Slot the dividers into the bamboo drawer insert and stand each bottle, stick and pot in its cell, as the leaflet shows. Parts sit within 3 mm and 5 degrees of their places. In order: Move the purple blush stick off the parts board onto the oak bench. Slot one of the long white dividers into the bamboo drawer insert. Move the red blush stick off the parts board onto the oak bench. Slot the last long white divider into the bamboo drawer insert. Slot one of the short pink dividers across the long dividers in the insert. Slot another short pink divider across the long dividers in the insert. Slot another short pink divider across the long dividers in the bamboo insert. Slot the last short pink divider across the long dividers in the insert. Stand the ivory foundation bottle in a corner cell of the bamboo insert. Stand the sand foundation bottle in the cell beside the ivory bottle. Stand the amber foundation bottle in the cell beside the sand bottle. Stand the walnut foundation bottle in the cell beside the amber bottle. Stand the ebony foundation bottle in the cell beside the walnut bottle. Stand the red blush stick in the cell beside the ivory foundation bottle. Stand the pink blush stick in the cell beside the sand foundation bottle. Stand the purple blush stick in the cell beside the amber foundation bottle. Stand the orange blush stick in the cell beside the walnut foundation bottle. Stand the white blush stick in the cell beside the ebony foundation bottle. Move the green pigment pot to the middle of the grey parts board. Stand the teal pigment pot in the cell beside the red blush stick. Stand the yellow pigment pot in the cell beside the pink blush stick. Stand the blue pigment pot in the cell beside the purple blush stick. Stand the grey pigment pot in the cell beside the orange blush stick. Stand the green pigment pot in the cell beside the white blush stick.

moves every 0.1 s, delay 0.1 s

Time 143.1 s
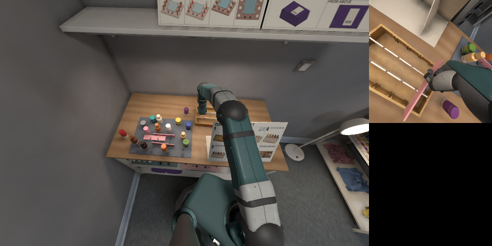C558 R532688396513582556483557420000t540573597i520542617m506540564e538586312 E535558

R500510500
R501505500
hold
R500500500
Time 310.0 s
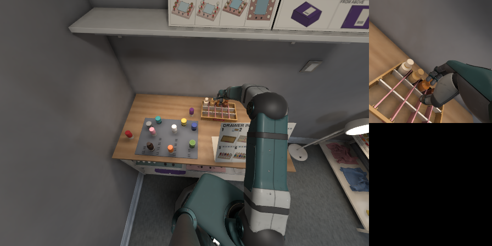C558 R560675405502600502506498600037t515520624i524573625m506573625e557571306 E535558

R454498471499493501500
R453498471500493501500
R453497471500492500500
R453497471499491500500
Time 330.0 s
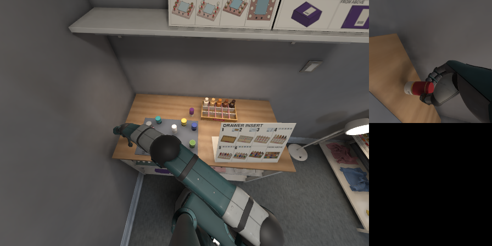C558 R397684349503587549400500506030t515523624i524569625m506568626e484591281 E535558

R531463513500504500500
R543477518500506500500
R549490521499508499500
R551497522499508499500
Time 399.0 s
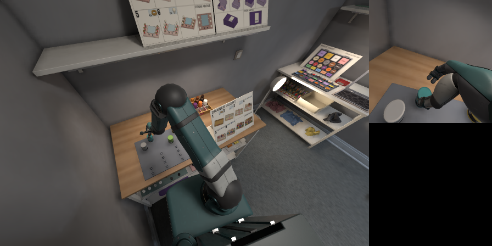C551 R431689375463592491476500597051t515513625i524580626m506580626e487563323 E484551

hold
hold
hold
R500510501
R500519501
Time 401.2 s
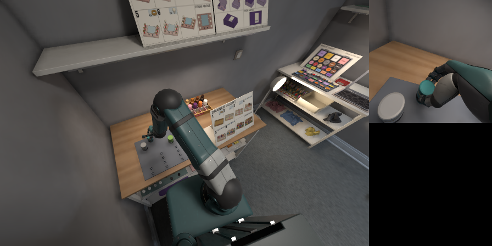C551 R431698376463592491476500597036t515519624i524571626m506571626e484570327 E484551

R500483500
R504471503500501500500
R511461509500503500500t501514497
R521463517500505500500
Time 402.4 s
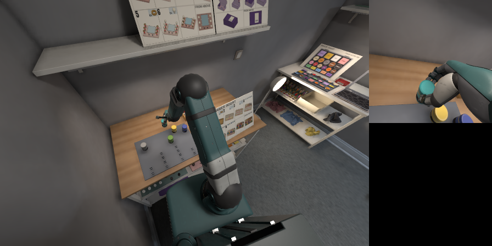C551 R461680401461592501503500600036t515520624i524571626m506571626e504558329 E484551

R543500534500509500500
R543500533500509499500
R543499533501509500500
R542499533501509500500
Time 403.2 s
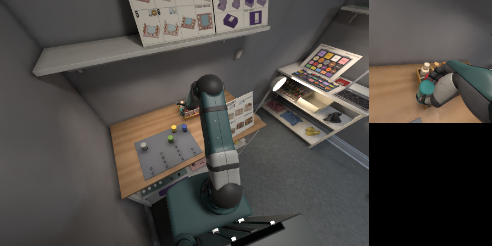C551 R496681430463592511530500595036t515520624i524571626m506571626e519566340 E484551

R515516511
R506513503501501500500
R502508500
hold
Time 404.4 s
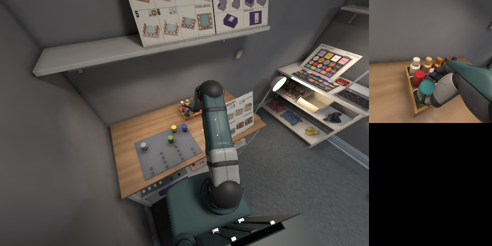C551 R503692436464592516535498594036t515520624i524571626m506571626e522575346 E484551

R500519500
R500512499
R500506499
hold
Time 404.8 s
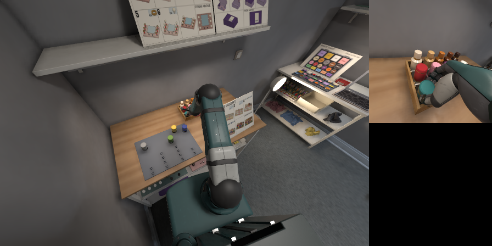C551 R503699436464592516534497594036t515520624i524571626m506571626e522580349 E484551

hold
Rt500510499i500494499m500495499
Rt500503500i500498500m500498500
Rt500499500i500501500m500501500
Rt500497500i499504500m500503500
Rt500496500i499505500m500505500
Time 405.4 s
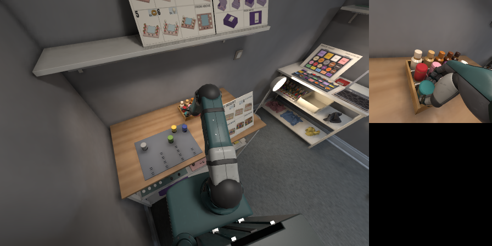C551 R503699436464592516535497594038t515519625i524572626m506571626e522581349 E484551

Rt500493499i500509499m500509499
Rt500496500i500506500m500506500
Rt500499500i500503500m500503500
hold
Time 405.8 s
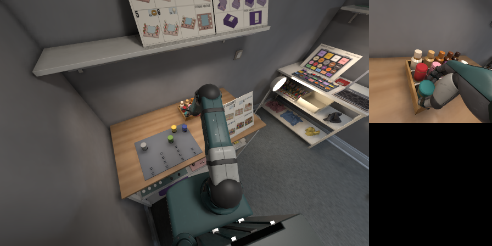C551 R503699436464592516535497594052t515513624i524580626m506579625e522581349 E484551

Ri500499500
R500498500
R500490500
R498481497
R491477486499498500500
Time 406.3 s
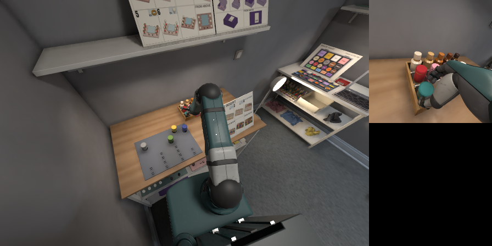C551 R503696436464592516535497594051t515514624i523580626m506580626e522579348 E484551

R482477476499495499500
R476482468499493498500
R474488463498493498500
R472491462498492499500
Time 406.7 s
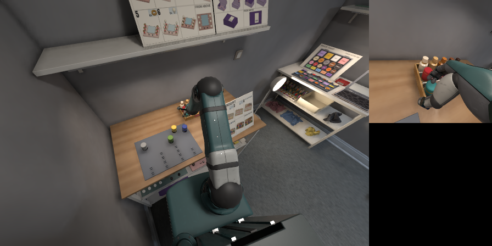C551 R496687424464593512527498596051t515514625i523580626m506580626e519569342 E484551

R471492462499492499500
R471492461499491498500
R471492462498491498500
R473498465498492499500
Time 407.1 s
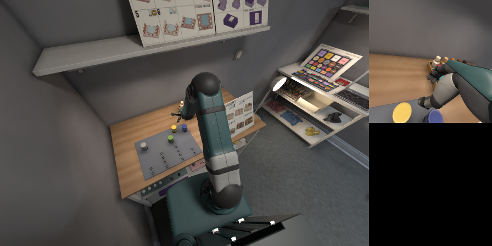C551 R484684408466594507515499599051t515514625i523580626m506580626e514560334 E484551

R477506470499493499500
R485512482499495499500
R493513493
R498510499
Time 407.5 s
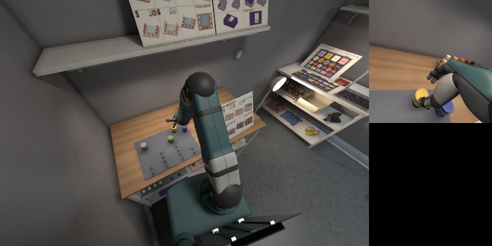C551 R477687397467594502506500600051t515514625i523580626m506580626e509558331 E484551

R499506500
hold
hold
hold
R500509500
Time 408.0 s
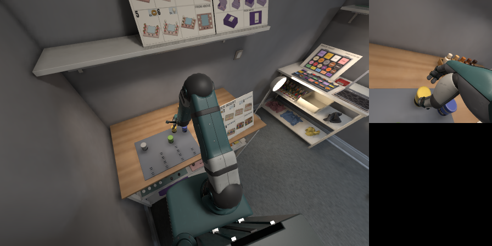C551 R476689397467594502506500600051t515514625i523580626m506580626e508560333 E484551

R500519500
R500523501
R500520500
R500511500
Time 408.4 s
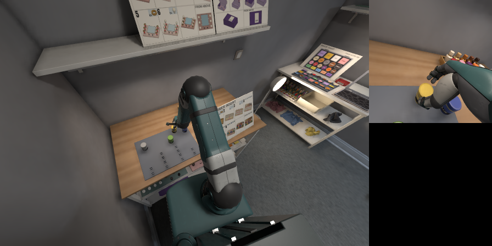C551 R476695397467594502506500600051t515514625i523580626m506580626e507565336 E484551

hold
hold
hold
Rt500505500i500495500m500494500
hold
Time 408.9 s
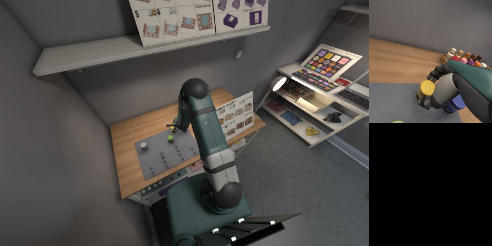C551 R476698397467594502506500600050t515514625i523580626m506580626e506567338 E484551

Rt500505500i500495500m500494500
Rt500504500i500494500m500494500
Rt500504500i500494500m500494500
Rt500499500i500493500m500500499
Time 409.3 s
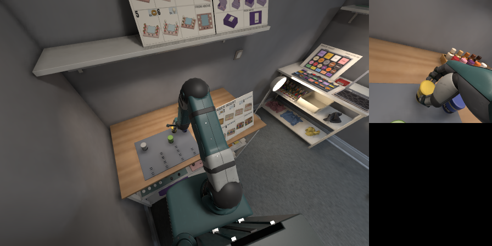C551 R476698397467594502506500600039t516518625i523573626m506572626e506567338 E484551

Rt500503499i500498499m500498499
Rt500509499i500497499m500496499
Rt501515497i499495498m500493498
Rt501515498i499494499m500493498
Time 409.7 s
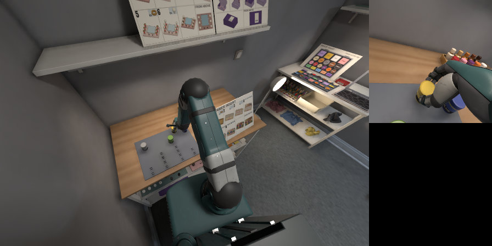C551 R476698397467594502506500600037t515519624i524571626m506571626e506567338 E484551

R501495500i499493499m500492498
R502485501
R507475508500502500500t501514497
R516470518500504500500
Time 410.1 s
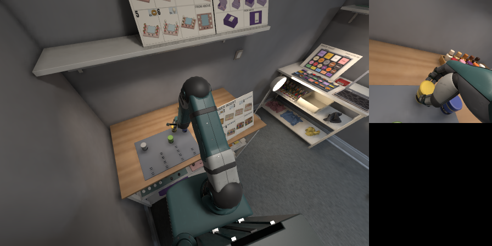C551 R477694398467594502507500600036t515519625i524571626m506571626e507565336 E484551

R524473527500506500500
R530482534500508500500
R533489536500508500500
R534491537500508500500
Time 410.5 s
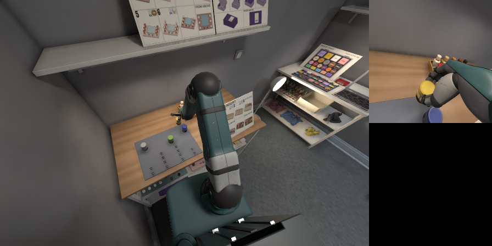C551 R487684410467594505517500599036t516519624i524571626m506571626e514560334 E484551

R535490537500508500500
R535490538500507500500
R535490538501507500500
R535490537501507500500
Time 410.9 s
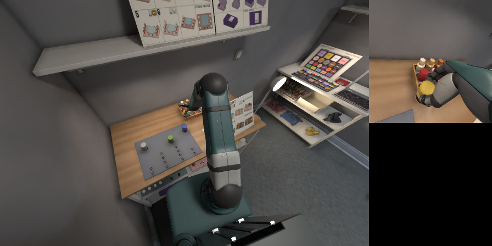C551 R501680427468594509528501596036t516519624i524571626m506571626e521563338 E484551

R533499534500506500500
R528512529500505500500
R519521520501503500500
R510520509
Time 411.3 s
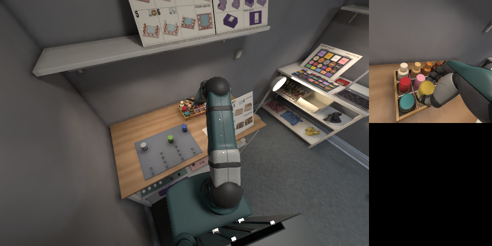C551 R513681439468594511535501594036t516519624i524571626m506571626e526570343 E484551

R503513502
R501507500
R501504500500500500500
hold
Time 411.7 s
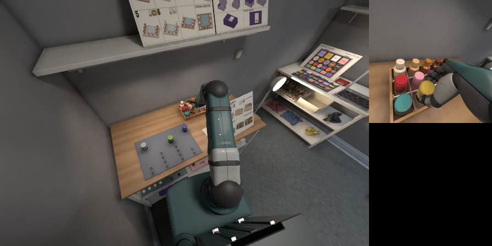C551 R515687442469594512536500593036t516519624i524571626m506571626e527575347 E484551

hold
hold
R500507500501500500500
R501514500502499499500
R501520500502499499500
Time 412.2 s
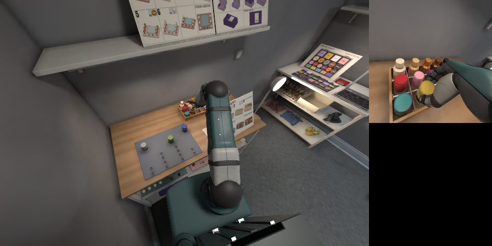C551 R515689442469594513536500593036t516519624i524571626m506571626e527576347 E484551

R500523500
R500519500
R500512500
hold
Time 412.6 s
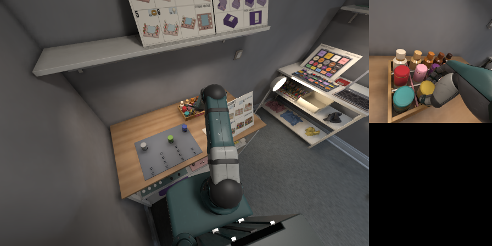C551 R516698442469594514535498594036t516519624i524571626m506571626e527582350 E484551

R500501500
hold
hold
Rt501510499i500495499m500494498
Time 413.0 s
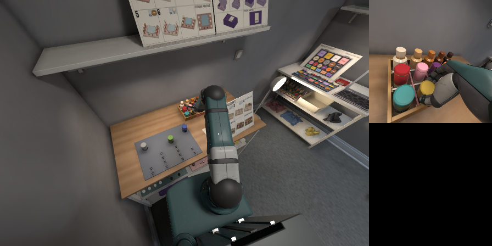C551 R516699442469594514535498593036t516519624i524571626m506571626e527583351 E484551

Rt500503500i500498500m500498500
Rt500499500i500501500m500501500
Rt500497500i500504500m500503500
Rt500495500i500505500m500505500
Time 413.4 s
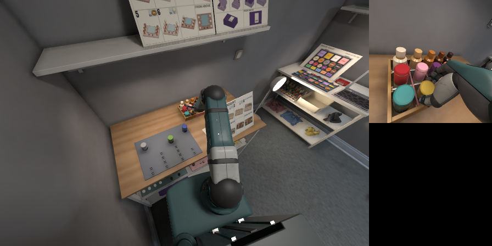C551 R516699442469594514535498593039t516518625i524572626m506572626e527583351 E484551

Rt500493500i500509500m500509500
Rt499497500i500506500m500507500
Rt499500500m500503500
hold
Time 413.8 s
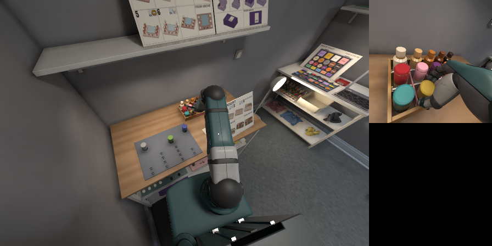C551 R516699442469594514535498593052t515513625i524580626m506580626e527583351 E484551

Rt500501500
R500497500
R500487498
R498477494500499500500
R491475479499498499500
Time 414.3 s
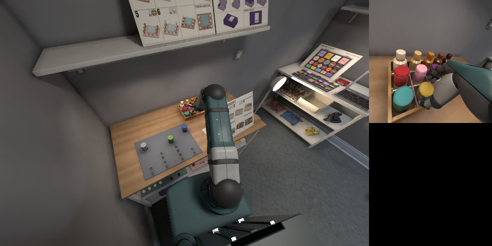C551 R515695441469594514535497594051t515513625i524580626m506580626e527581350 E484551

R484478463499496499500
R480484454499494499500
R478488451498494499500
R477490450498493499500
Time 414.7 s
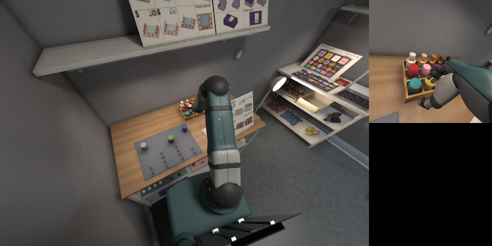C551 R509687426470595511529498596051t515513625i524580626m506580626e525568342 E484551

R477491449498493499500
R477495451498493499500
R479500456498493499500
R486509472499495499500
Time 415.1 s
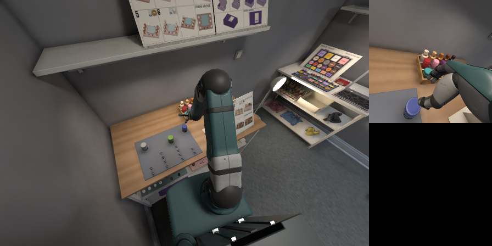C551 R500684404471596506520499598051t515513625i524580626m506580626e521557333 E484551

R493516489
R497514498
R499507500
hold
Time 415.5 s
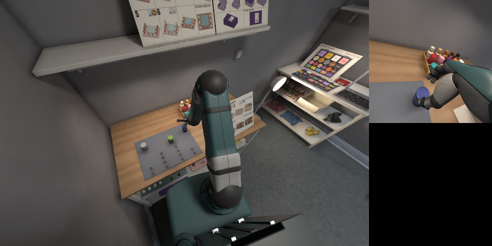C551 R498689399471596505517500599051t515513625i524580626m506580626e518558333 E484551

hold
hold
R500510501
R500520500
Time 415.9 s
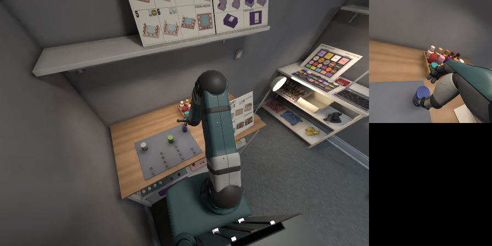C551 R498689399471596505517500599051t515513625i524580626m506580626e518558334 E484551

R500523500
R500519500
R500511500500500500500
hold
